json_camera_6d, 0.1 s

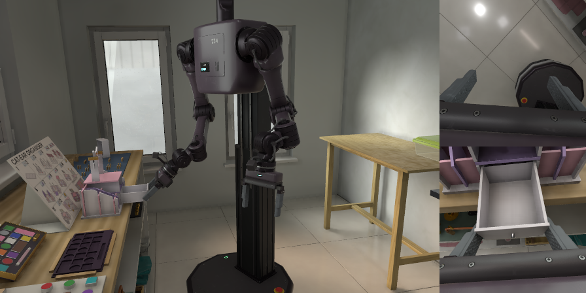R -308 196 1345, -71 70 3, -19 -22 96, 89. L 130 195 1014, -8 99 9, -76 -12 63, 110. Base. Camera 1251, -3 -97 -22
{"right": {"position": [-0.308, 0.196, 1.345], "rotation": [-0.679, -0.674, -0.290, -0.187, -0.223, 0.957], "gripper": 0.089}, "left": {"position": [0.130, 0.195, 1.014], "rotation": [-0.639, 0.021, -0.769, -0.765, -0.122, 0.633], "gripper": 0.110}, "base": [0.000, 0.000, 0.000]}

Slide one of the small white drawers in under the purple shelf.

{"right": {"position": [-0.320, 0.196, 1.342], "rotation": [-0.678, -0.675, -0.290, -0.187, -0.223, 0.957], "gripper": 0.079}, "left": {"position": [0.130, 0.195, 1.014], "rotation": [-0.640, 0.021, -0.769, -0.765, -0.122, 0.633], "gripper": 0.110}, "base": [0.000, 0.000, 0.000]}
